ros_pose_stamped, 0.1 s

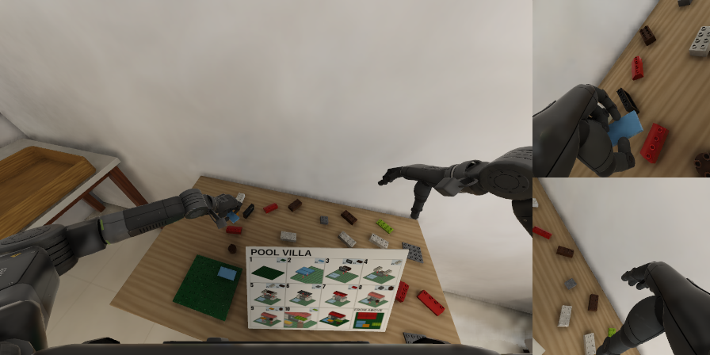R 368 -368 326, 0 0 -100, 96 26 0, 96, tips 15 -12 123, 21 106 124, 4 106 125, -13 107 122, -28 104 102. L 446 139 89, 1 0 -100, -76 65 0, 16, tips 16 -25 107, 17 -67 109, 7 -45 63, -10 -43 56, -22 -41 51. Base. Head 0 47. Camera 71 -1 726, 68 0 -73, 0 -100 0
right_pose: {position: {x: 0.3679, y: -0.3675, z: 0.3260}, orientation: {x: -0.607, y: -0.795, z: -0.001, w: 0.002}}
right_gripper: {position: 0.0960}
right_thumb: {thumb_x: 0.0150, thumb_y: -0.0121, thumb_z: 0.1230}
right_index: {index_x: 0.0211, index_y: 0.1057, index_z: 0.1242}
right_middle: {middle_x: 0.0040, middle_y: 0.1064, middle_z: 0.1253}
right_ring: {ring_x: -0.0125, ring_y: 0.1067, ring_z: 0.1216}
right_little: {little_x: -0.0282, little_y: 0.1044, little_z: 0.1022}
left_pose: {position: {x: 0.4465, y: 0.1394, z: 0.0888}, orientation: {x: -0.420, y: 0.908, z: -0.001, w: 0.002}}
left_gripper: {position: 0.0157}
left_thumb: {thumb_x: 0.0159, thumb_y: -0.0255, thumb_z: 0.1067}
left_index: {index_x: 0.0170, index_y: -0.0673, index_z: 0.1089}
left_middle: {middle_x: 0.0065, middle_y: -0.0449, middle_z: 0.0627}
left_ring: {ring_x: -0.0098, ring_y: -0.0428, ring_z: 0.0561}
left_little: {little_x: -0.0218, little_y: -0.0415, little_z: 0.0506}
base: {forward: 0.0000, left: 0.0000, turn_left: 0.000}
head: {pan: 0.000, tilt: 0.820}

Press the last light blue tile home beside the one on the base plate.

right_pose: {position: {x: 0.3678, y: -0.3675, z: 0.3261}, orientation: {x: -0.607, y: -0.795, z: -0.001, w: 0.001}}
right_thumb: {thumb_x: 0.0149, thumb_y: -0.0120, thumb_z: 0.1231}
right_index: {index_x: 0.0211, index_y: 0.1056, index_z: 0.1243}
right_ring: {ring_x: -0.0126, ring_y: 0.1067, ring_z: 0.1216}
right_little: {little_x: -0.0282, little_y: 0.1043, little_z: 0.1022}
left_pose: {position: {x: 0.3927, y: 0.1419, z: 0.0835}, orientation: {x: -0.467, y: 0.884, z: 0.002, w: -0.002}}
left_gripper: {position: 0.0008}
left_thumb: {thumb_x: 0.0162, thumb_y: -0.0367, thumb_z: 0.1013}
left_index: {index_x: 0.0193, index_y: -0.0535, index_z: 0.1028}
left_middle: {middle_x: 0.0065, middle_y: -0.0450, middle_z: 0.0626}
left_ring: {ring_x: -0.0099, ring_y: -0.0430, ring_z: 0.0561}
left_little: {little_x: -0.0214, little_y: -0.0415, little_z: 0.0505}
base: {forward: 0.0000, left: 0.0001, turn_left: 0.000}
